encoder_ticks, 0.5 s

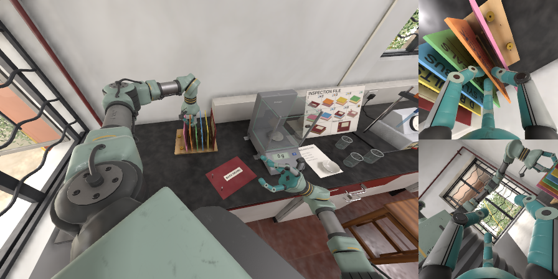R joints 43 7 -54 53 -56 104 -136, 447 96 1100, -38 80 47, -21 43 -88, 69, tips 0 -8 147, 52 29 147, -52 29 147. L joints 83 70 -91 79 -130 100 118, 478 571 1027, 1 15 -99, -75 65 9, 15, tips 0 15 147, 13 -8 147, -14 -8 147. Torso joints 494. Base. Head 43 45. Camera 86 59 1531, 51 48 -71, 68 -73 0
2534,2122,1438,2649,1412,3235,496,69,0,-8,147,52,29,147,-52,29,147,2995,2843,1015,2948,566,3185,3393,15,0,15,147,13,-8,147,-14,-8,147,494,0,0,2048,2537,2561

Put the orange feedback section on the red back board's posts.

2536,2125,1438,2653,1411,3231,500,69,0,-8,147,52,30,146,-52,30,146,2995,2843,1015,2948,566,3185,3393,0,0,14,147,4,-2,146,-11,-6,146,494,0,0,2048,2537,2561
